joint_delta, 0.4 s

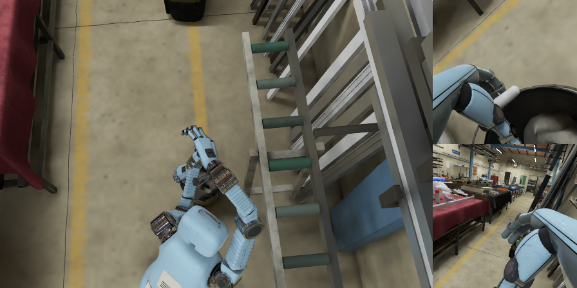R joints 170 28 -30 49 -86 89 -135, 443 213 1222, -30 44 -85, 63 76 18, 108, tips 16 23 126, 25 155 127, 7 155 127, -11 156 122, -28 156 103. L joints 51 8 38 94 -28 -115 100, 538 390 355, 33 -32 -89, 62 -63 46, 80, tips 16 -41 127, 25 -137 127, 6 -138 127, -11 -138 122, -27 -140 106. Torso joints 19. Camera 86 -255 2686, 28 25 -93, 64 -77 -2

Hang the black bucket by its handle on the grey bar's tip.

R501500500499500500500500 L630424559475316500442499t500501500i500500501m500500500r500501500l499500500
